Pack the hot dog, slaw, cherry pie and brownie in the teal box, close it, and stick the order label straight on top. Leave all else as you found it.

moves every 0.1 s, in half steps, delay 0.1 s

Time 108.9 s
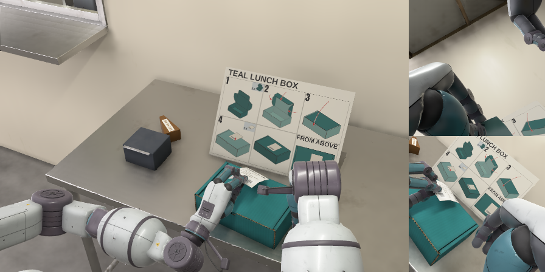C537 R545706446501600504518495598050t521523653i530593654m506593655e532714323 L514717484555517582490599486000t522451652i530436655m506433654e378744488

hold
R496504521503496503500 L501516499497500503500
R490508541509492506500 L503530497494498503500
R488510552510490507500 L504532499493498504500
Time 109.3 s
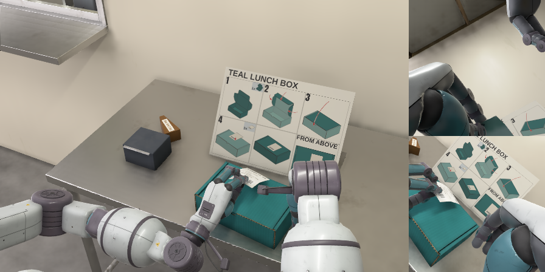C537 R544706447500600505517495598050t521523653i530593654m506593655e532713323 L514717484555518581490598486000t522451652i530436654m505433654e378744488

R486512554510490507500 L501520501494500503500
R488510552509492508500 L500512500494500503500e499500501
R488510552509492508500 L499510499493500504500
R489510551510492507500e506520534 L499506499493500504500
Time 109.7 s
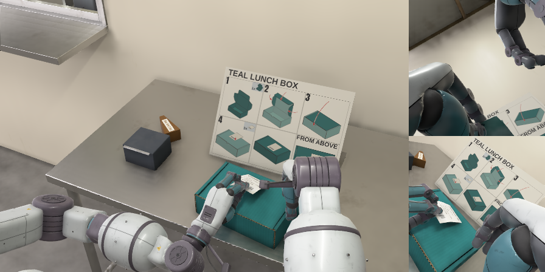C537 R541709458495599510511490599050t521523653i530593654m506593655e534705324 L514723484554523581487597481000t522451652i530436654m505433654e378747487

R488510552510492507500e505564558 L500504500493500504500
R488514552509490508500e502572564 L500502500493500504500
R489512551509490508500 L500500500492500506500
R486512554509492508500 L499498499492500506500
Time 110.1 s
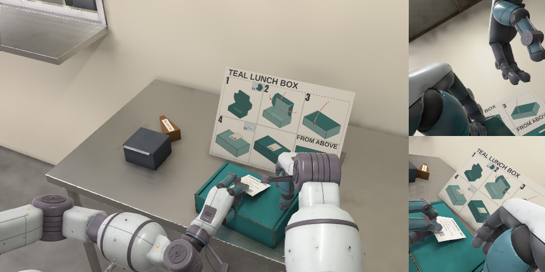C537 R539711469489598516505485599050t521523653i530593654m506593655e535713334 L514724483553528580484596476000t522451652i530436654m505433654e378747486

R479516578511488511500 L499500496489500509500
R473524611514484517500 L499502499485500510500e504484507
R469530629516480521500 L500504500482500513500e509462517
R469532629516480521500 L501504501480500514500e510450524
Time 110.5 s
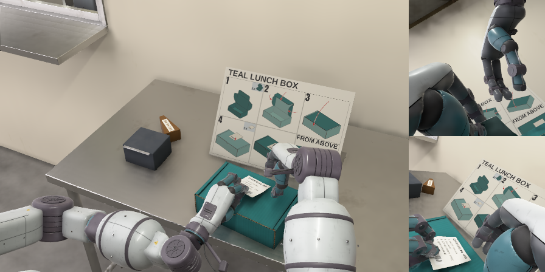C537 R535714485478595522498477597050t521523653i530593654m506593655e534726352 L514724483551538577479593469000t522451652i530436654m505433654e379746486

R473538605511486517500 L500500497482500513500e510458518
R477546575509490511500 L499498496485500510500e507468513
R486548540506496506500 L497498497489500506500
R492546514
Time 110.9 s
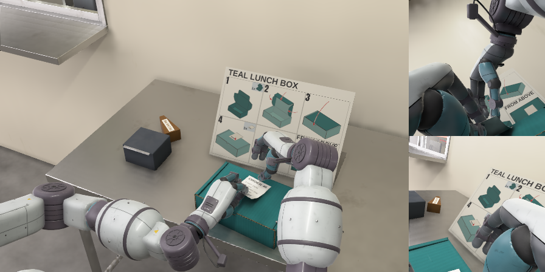C537 R529721507464590526491469595050t521523653i530593654m506593655e529737374 L514726483547551572472586458000t522451652i530436654m505433654e381738490

R493528496
R489512486 L501500499
R486512483
R486512480t501495501
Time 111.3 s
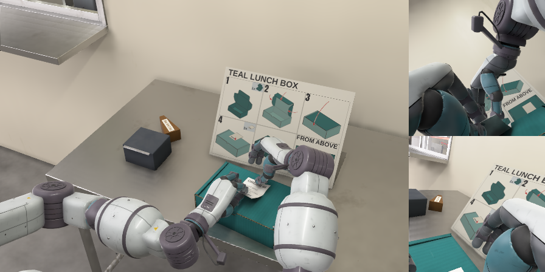C537 R527726507463589527491468594045t520528653i530593654m506593655e527740372 L514726483547553571471585456000t522451653i530435655m505434654e381738490

R490510485t501492501
Rt501491501
Rt500489501
Rt500489501
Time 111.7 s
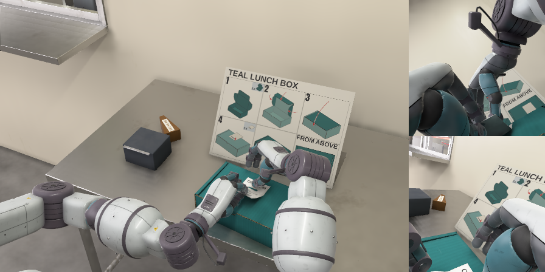C537 R525727505463589527491468594044t522528653i530593654m506593655e528741370 L514726482547553571471585456000t522451652i530435655m505434654e381738490

Rt499488501 Lt500494498i499505498
Rt499488501 Lt500498499i500502499m500501499
R499510499t499487501 L501500501t500501500i500499500m500499500
Rt499486501 L504500507490500507500e504474510
